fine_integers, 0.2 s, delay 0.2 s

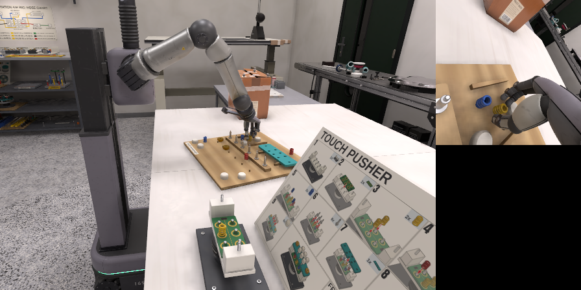R 525 -120 775, 0 0 -100, 76 65 0, 26, tips 13 20 105, 20 58 106, 5 59 105, -9 34 55. Base. Camera 168 -1213 1220, 18 90 -39, 98 -19 2
52458,-11994,77468,-13153,-28495,-41,2556,1258,2028,10462,2019,5823,10573,530,5865,10547,-854,3417,5505,0,0,0

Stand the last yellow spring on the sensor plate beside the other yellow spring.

52454,-12001,77467,-13153,-28497,-36,1387,1266,2517,10368,2027,5187,10488,529,5414,10455,-852,3416,5515,-3,-1,-1
